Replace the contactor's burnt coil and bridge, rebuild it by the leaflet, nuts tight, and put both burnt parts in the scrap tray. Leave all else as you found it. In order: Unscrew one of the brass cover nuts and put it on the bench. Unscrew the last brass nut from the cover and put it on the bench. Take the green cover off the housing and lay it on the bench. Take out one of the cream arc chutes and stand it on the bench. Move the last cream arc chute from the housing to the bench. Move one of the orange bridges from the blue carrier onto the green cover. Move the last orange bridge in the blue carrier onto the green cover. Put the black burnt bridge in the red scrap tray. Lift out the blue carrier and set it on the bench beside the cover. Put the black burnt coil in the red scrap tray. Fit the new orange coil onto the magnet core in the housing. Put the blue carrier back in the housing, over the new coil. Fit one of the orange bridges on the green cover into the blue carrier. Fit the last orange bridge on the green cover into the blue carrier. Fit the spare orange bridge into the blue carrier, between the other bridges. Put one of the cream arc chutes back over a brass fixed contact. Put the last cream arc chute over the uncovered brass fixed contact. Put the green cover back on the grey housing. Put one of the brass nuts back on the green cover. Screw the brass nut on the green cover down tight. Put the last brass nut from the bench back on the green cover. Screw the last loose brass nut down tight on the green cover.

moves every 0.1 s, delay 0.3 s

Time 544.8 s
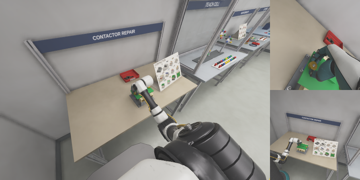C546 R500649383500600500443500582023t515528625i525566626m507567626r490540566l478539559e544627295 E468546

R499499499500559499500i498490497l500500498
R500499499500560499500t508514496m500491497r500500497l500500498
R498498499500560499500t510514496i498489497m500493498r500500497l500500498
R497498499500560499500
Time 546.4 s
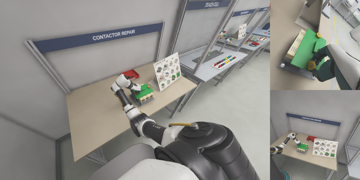C546 R500650383500600500591499541014t507534622i524566626m506561624r490542556l478542551e505619300 E468546

Rt508491501i499503499m501510500l501499505
Rt505496501i499499500m501503501r500499506
Rt502499501l500500502
Rr500500504l500500502
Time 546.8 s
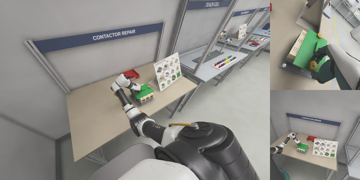C546 R500650383500600500591500541031t509525623i525573626m506570624r490541558l479540552e505619299 E468546

R500495499t501500500r500500502
R500489499r500500502l500500502
R500485499500498500500l500500502
R500487499500493500500
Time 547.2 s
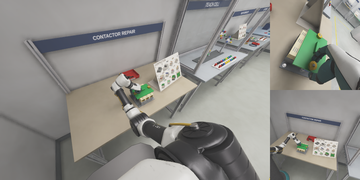C546 R500650383500600500591500541037t514521624i524572626m507573625r490540564l479540557e505619300 E468546

R500490499500488500500
R500492498500484500500
R500491498500483500500
R500491498500482499500
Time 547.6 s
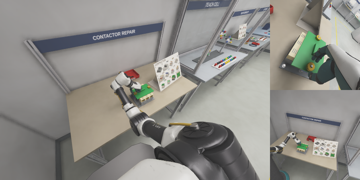C546 R500646384500600500589500545036t514521624i524572626m507573625r490540566l478540559e506619300 E468546

R500491499500482500500
R500492499500482500500
R500491499501483500500
R499491499501483500500
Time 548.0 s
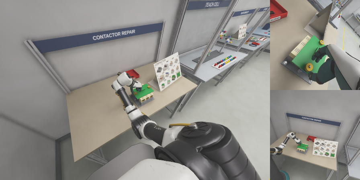C546 R500643384500600500577500564036t514521624i524572626m507573625r490540566l478540559e508622297 E468546

R500492499500486500500
R500495499500492500500
hold
hold
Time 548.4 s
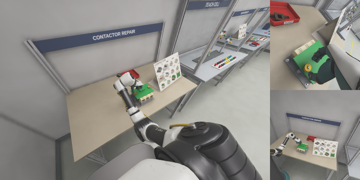C546 R500640384500600500559500581036t514521624i524572626m507573625r490540566l478540559e511624295 E468546

hold
R502490494t501489500i500511500m500511500
R505480489t501483500i500517500m500517500
R508471485
R510467483t500492500
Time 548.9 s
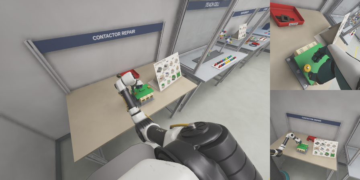C546 R500639384500600500553500585036t514521624i524572626m507573625r490540566l478540559e513625294 E468546

R510465482
R509466482
R507471485
R506479489
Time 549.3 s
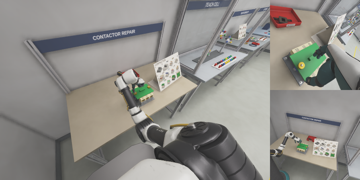C546 R503630379500600500553500585069t515505624i524588626m507589625r490540566l478540559e513625294 E468546

R503488494
hold
R499497498
R499498498
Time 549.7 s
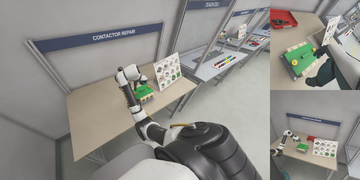C546 R506619374500600500553500585070t515504624i524589626m507590625r490540566l478540559e512624296 E468546

hold
hold
hold
hold
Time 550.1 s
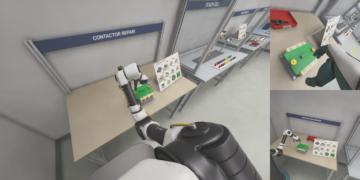C546 R507618373500600500553500585070t515504624i524589626m507590625r490540566l478540559e512623297 E468546

hold
hold
hold
hold
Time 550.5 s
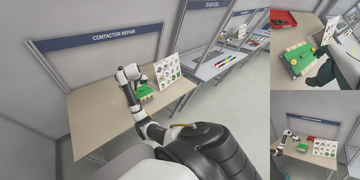C546 R507618373500600500553500585070t515504624i524589626m507590625r490540566l478540559e512623297 E468546

hold
hold
hold
hold
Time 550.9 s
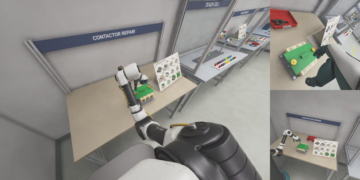C546 R507618373500600500553500585070t515504624i524589626m507590625r490540566l478540559e512623297 E468546

done
